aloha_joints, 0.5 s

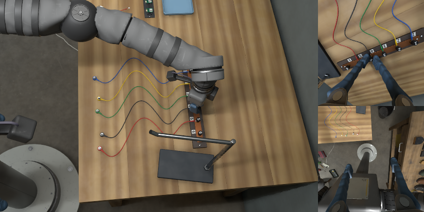R joints 127 31 -75 108 -100 138 -156, 327 -94 496, 0 0 -100, 21 -98 0, 124. L joints 82 10 -102 28 -108 86 -33, 736 205 35, 7 -1 -100, 44 90 3, 13. Camera 549 -206 1022, 6 38 -92, 100 2 7
[1.429, 0.180, -1.786, 0.494, -1.879, 1.506, -0.584, 0.10, 2.219, 0.539, -1.317, 1.889, -1.740, 2.417, -2.727, 1.00]

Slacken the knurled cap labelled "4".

[1.420, 0.184, -1.743, 0.496, -1.925, 1.519, 0.586, 0.07, 2.219, 0.539, -1.318, 1.888, -1.740, 2.417, -2.727, 1.00]
